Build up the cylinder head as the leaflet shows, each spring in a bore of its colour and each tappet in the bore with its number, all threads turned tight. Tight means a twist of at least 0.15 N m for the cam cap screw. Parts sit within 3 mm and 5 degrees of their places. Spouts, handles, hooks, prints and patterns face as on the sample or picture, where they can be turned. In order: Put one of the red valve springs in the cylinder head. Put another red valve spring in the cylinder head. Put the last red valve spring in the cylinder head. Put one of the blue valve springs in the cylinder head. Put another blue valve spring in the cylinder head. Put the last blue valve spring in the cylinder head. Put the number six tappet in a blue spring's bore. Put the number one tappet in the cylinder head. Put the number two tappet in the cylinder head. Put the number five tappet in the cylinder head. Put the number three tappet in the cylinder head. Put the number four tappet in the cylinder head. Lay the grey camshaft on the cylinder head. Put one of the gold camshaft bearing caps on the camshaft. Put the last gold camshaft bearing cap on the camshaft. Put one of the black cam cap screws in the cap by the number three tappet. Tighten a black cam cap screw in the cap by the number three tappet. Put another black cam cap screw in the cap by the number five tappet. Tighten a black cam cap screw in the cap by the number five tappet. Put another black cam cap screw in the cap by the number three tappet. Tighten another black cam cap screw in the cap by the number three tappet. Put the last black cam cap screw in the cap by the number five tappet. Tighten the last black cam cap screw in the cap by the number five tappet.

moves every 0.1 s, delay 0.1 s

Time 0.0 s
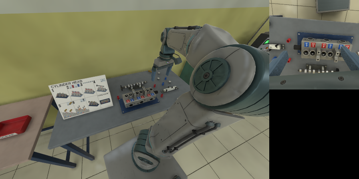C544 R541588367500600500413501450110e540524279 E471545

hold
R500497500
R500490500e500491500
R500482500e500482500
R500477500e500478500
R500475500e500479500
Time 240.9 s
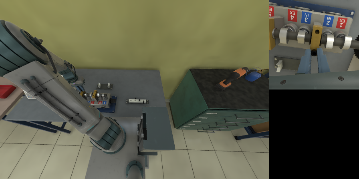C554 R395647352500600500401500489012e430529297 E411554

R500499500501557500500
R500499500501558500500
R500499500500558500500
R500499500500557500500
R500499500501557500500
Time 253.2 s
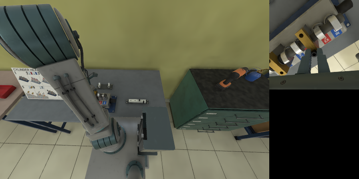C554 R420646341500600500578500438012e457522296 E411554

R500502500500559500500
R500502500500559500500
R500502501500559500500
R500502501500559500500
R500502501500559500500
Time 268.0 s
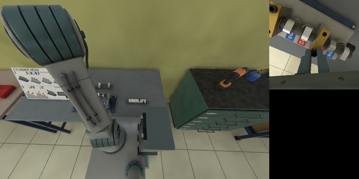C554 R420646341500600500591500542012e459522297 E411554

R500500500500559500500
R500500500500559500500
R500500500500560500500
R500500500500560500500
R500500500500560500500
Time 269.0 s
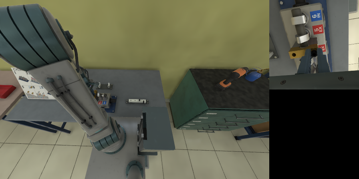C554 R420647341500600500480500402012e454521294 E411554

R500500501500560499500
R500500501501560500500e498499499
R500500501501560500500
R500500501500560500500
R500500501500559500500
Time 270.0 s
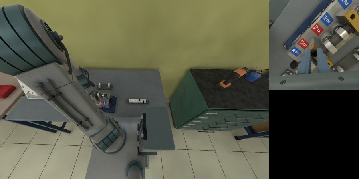C554 R420647341500600500434500575012e449522291 E411554

R500500501501560500500
R500500501501560500500
R500500501501560500500e498500498
R501500501500559500500
R501500501500555500500
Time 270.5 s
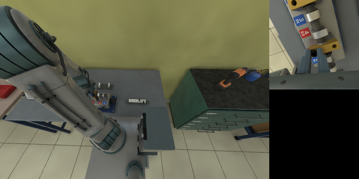C554 R420647341500600500538500593012e447522290 E411554

R500500500500535500500
R500500500500513500500
hold
hold
R500500500500500499510
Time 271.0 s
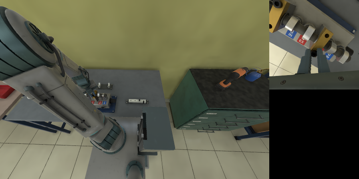C554 R420647341500600500579500561012e446522289 E411554

hold
hold
hold
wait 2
R500500500500476501500
R500499500500451501500
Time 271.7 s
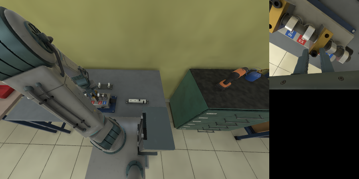C554 R420647341501600500579499561022e445522289 E411554

R501499500500441500500
R500500500500440500500
R500500500500440500500
R500500500500440500500
R500500500500440500500
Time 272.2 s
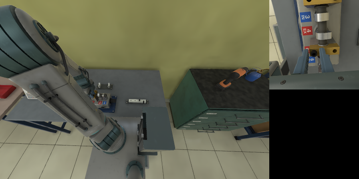C554 R420647341500600500490500600022e448522290 E411554

R500500500500440500500
R500500500500440500500
R500500500499441500500
R500500500499441500500
R500500500500440500500
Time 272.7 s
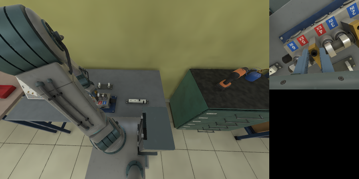C554 R420647341500600500403500525022e450522292 E411554

R500499500500440500500
R500499500500440500500e507500504
R500500500500440500500
R500500500500441500500
R499500500500440500500
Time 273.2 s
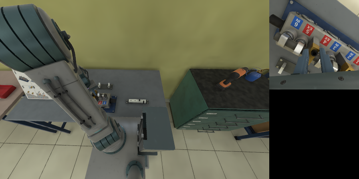C554 R420647341500600500426500432022e453522293 E411554

R500500500500440500500
R501500500500440500500
R500500500500441500500
R500500500500441500500
R500500500500440500500
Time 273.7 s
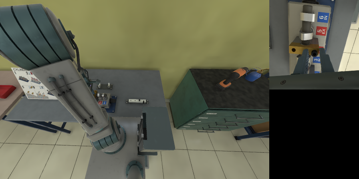C554 R420647341500600500538500407022e455522295 E411554

R500500500500440500500
R500500500500440500500
R500499500500440500500e508501505
R500499500500440500500
R501500500500441500500
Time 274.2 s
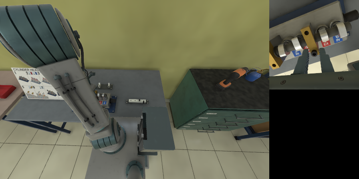C554 R420647341500600500598500482022e458522296 E411554

R500500500500445500500
R500500500500465500500
R500500500500487500500
hold
hold
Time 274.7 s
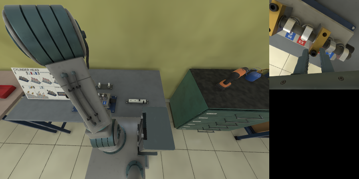C554 R420647341500600500584500555022e460522298 E411554

R500500500500500500478
hold
hold
hold
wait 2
R500500500500525500500
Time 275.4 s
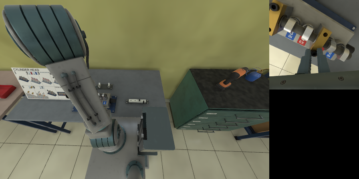C554 R420647341500600500584500555012e460522298 E411554

R500500500500550500500
R500500500500559500500
R500500500500559500500
R500500500500560500500
R500500500500560500500
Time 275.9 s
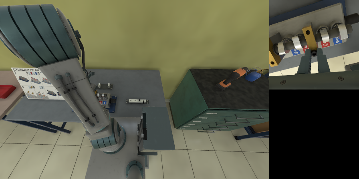C554 R420647341500600500590500457012e457522296 E411554

R500500500500560500500
R500500500500560500500
R500500500500560500500
R500500501500560500500
R500500501500560500500
